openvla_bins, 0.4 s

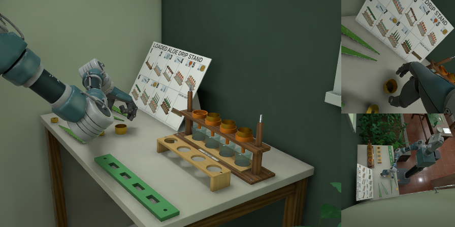R -186 19 1479, -1 94 35, 84 -19 52, 64, tips 15 7 124, 24 86 126, 6 86 125, -10 40 66, -22 39 59. Base. Camera 595, 1 -94 -35

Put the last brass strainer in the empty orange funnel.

129 129 127 128 128 128 169 128 128 128 128 128 128 128 128 128 128 128 128 128 128 128 128 128 128
